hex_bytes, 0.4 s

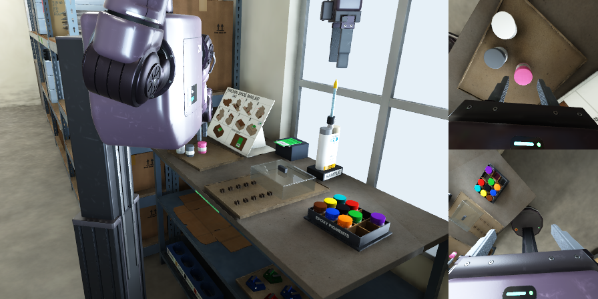R 243 67 744, 0 100 0, -16 0 -99, 110. L -100 514 1568, 1 100 0, 35 0 94, 56. Base. Camera 608, 1 35 94, 100 -1 0

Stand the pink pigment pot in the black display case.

8008008008008008000007FD8018A77FB80E80E7E8800800800
